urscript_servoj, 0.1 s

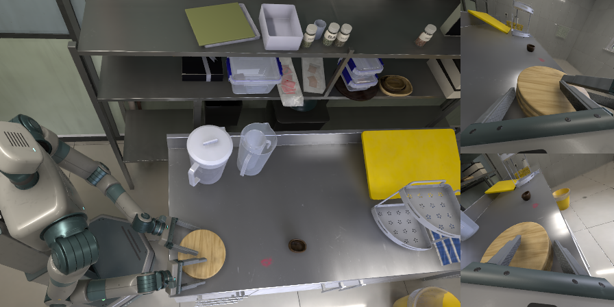R joints -27 -5 32 132 -157 46 20, 404 -448 44, 83 -26 -49, -51 -70 -50, 87. L joints 19 -3 -77 94 151 45 74, 450 -322 45, 64 -68 -34, -57 -73 38, 118. Torso joints 788. Camera 249 -605 1523, 35 34 -87, 82 -56 11
servoj([-0.4783, -0.0933, 0.5602, 2.3069, -2.7323, 0.8042, 0.3574]) # right
rq_move(82) # right
servoj([0.3321, -0.0517, -1.3519, 1.6406, 2.6331, 0.7852, 1.2936]) # left
rq_move(19) # left
set_torso([0.788])

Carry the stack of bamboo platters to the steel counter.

servoj([-0.4863, -0.0831, 0.5620, 2.3018, -2.7141, 0.7894, 0.3527]) # right
rq_move(83) # right
servoj([0.3352, -0.0406, -1.3514, 1.6504, 2.6442, 0.7744, 1.2938]) # left
rq_move(0) # left
